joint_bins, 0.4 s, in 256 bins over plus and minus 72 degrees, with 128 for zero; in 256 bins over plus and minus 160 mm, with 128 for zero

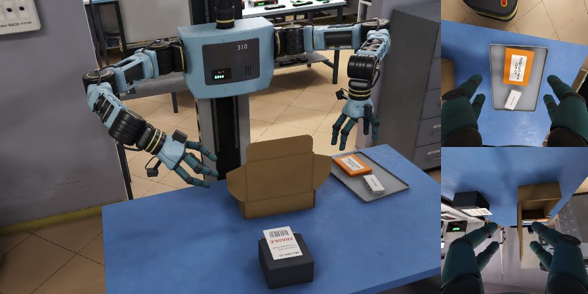R joints 90 49 -89 67 138 -69 -161, 601 -188 909, 14 78 -61, -98 18 0, 53, tips 19 -35 131, 19 35 131, -19 35 131, -19 -35 131. L joints 103 60 -100 103 96 -89 -36, 475 276 844, 1 0 -100, -20 98 0, 103, tips 19 60 131, 19 -59 131, -19 -59 131, -19 59 131. Torso joints 549. Base. Camera 1437 -310 1461, -85 16 -50, 22 97 -7

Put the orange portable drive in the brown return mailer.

128 128 128 128 128 128 128 122 128 128 128 128 128 128 128 128 128 128 128 128 126 129 120 129 125 137 123 236 128 128 128 128 128 128 128 128 128 128 128 128 126 128 128 128
